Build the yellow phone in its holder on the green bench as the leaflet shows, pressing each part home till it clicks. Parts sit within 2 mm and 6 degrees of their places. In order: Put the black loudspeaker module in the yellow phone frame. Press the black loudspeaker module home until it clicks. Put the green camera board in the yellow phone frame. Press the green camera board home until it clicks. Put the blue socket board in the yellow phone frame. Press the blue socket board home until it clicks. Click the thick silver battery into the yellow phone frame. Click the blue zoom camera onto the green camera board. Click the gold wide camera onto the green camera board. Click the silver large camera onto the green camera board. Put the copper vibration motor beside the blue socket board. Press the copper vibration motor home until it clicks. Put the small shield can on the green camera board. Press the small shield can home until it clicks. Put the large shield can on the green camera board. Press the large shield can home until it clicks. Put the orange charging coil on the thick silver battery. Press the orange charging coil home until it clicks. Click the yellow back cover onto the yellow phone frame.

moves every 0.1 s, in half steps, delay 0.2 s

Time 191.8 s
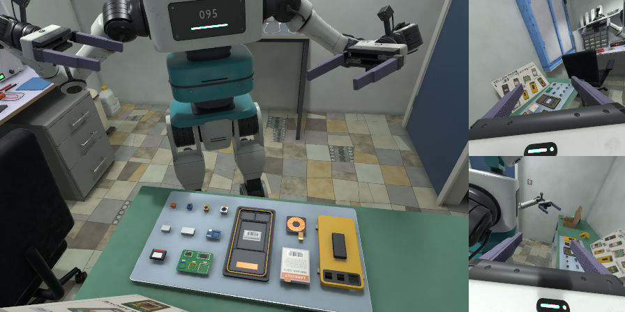C539 R422561427597524491492496400128e355598486 L549573403416512447450520584128e597598506

hold
B503500506
B512500521
B521501538
L504504496 B525501545
R504500498 B522501541
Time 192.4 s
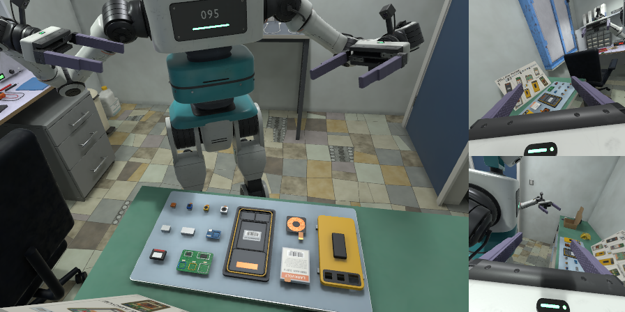C539 R427561420597524497498496400128e357598474 L556573403420512442445520581128e597598509

B514500526
hold
R496500502 L496498502
R496500502
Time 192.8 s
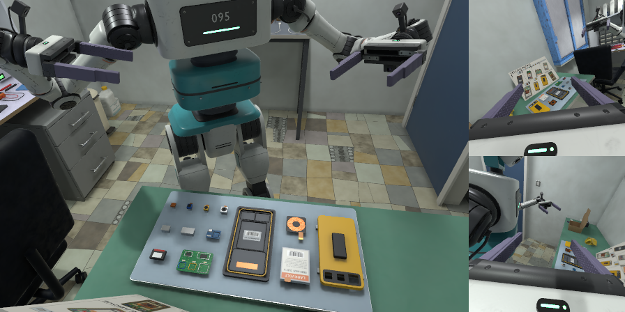C539 R436561409597524506507496400128e361598458 L566574403425512435438520576128e597598513

hold
hold
hold
hold
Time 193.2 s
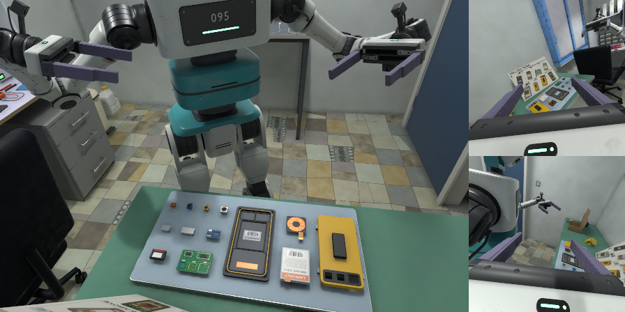C539 R435561410597524505506496400128e361598459 L565574404424512435438520576128e597598513

Re510514486
Re524530470
Re529536462
Re531534460
Re531530460
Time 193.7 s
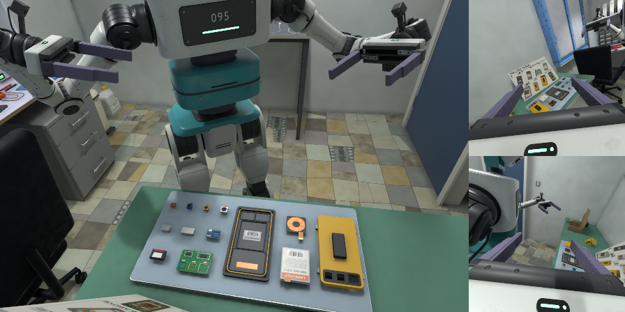C539 R435561410597524505506496400128e365604453 L565574404425512435438520576128e597598513

Re533528458
Re533524458
hold
hold
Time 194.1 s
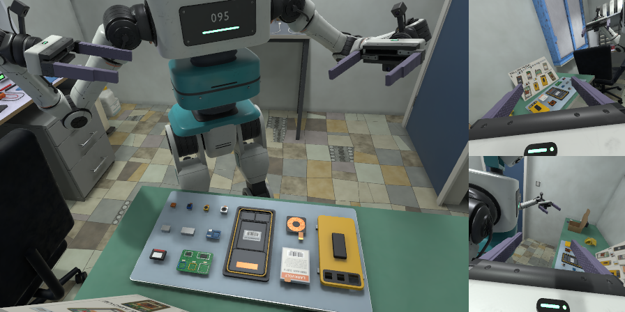C539 R435561410597524505506496400128e372610444 L565574404425512435438520576128e597598513

hold
R504512506500500500460e500504518 L500504490502498500460
R508526510500500500460e501506542 L498508478506494498460
R512544512500500502460e501506564 L496514464510490496460
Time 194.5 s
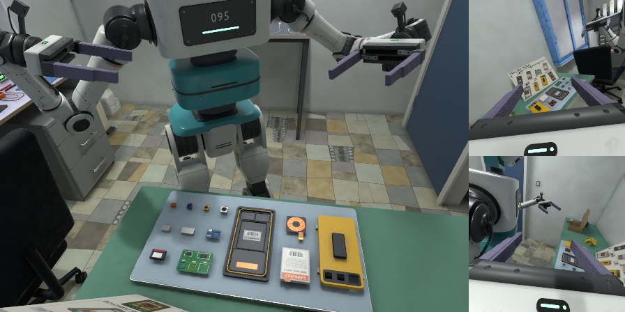C539 R435562410597524505506496400128e373611445 L565574403425512435438520576128e598597513

R514564510500502506500e499502580 L493522450514488496460
R520582496502504512500e501500572 L493530434518484496465
R526592476502506518500e507502544 L493534420522478494500
R525592454502508522460e502500508 L493538412524476492500
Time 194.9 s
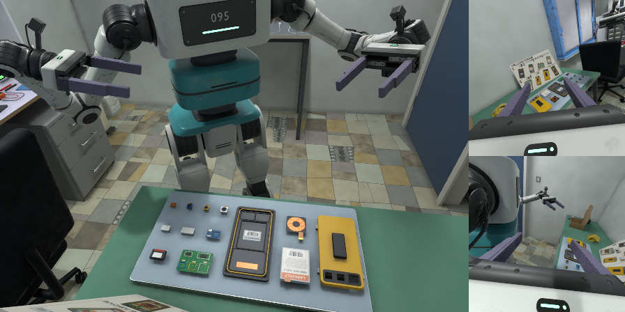C539 R439576411596528504505497400116e374612460 L563579392431522430432514572088e602592508

R521586436502510526460 L493542408524476492500e519482430
R519576422502510528463 L493544408524474494500e505498416
R519566412502510528500 L491544408524474494500e497504410
R515560406500510528500 L491546410524476492500e487508400
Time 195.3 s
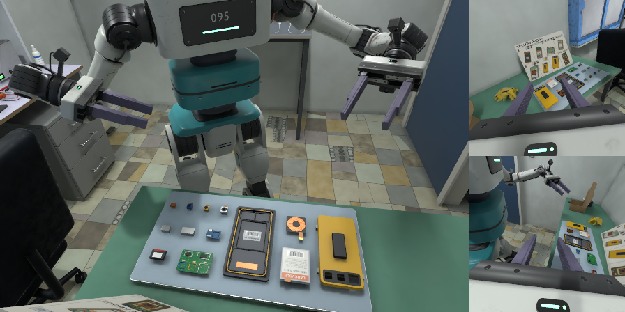C539 R444595398589545500500500400038e372610457 L561588372446539425420506560070e606587493

R513556404500512528500 L493548410524476492500
R513550402502512526500 L493548412524476492500
R513548400500512524500 L493548412524476492500
R511548398500512524500 L491552414522476494500
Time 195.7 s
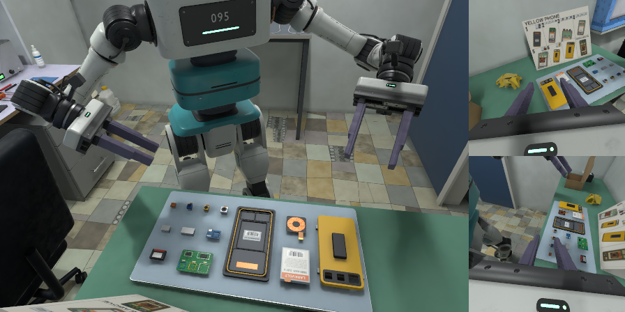C539 R448608378578562496494501400038e366603440 L559599352462555426411501546070e601589470

R509546400500510524500e513468412 L491554418522476494500
R509546402500510524500e531482418 L493556422522478492500
R509546408500510522500e541492427 L493554428520480494500
R509544420500510518500 L493552440516484494500
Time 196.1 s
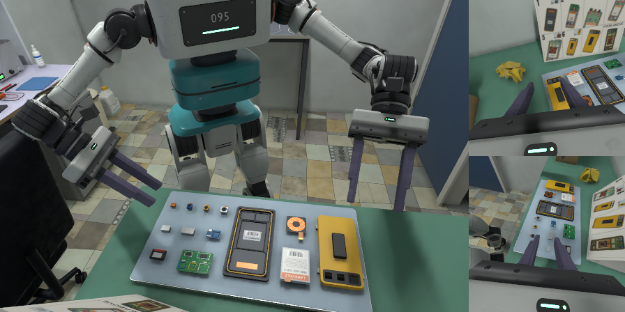C539 R450620356565575493487501401038e369596420 L557611334478569432405499531070e590587449

R507542432500508514500 L495550454512488496500
R505540450498506510500 L496544466508490498500
R504536466498504506500 L496538478506494498500
R502526478 L498528488502496498500
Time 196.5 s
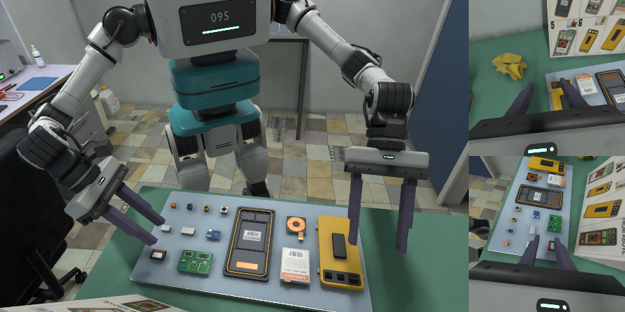C539 R452630342556582491483501401038e377597410 L556622323486577437402499521070e580584438

R502518490 L500520494
R500508496498502502500
R500502498
hold
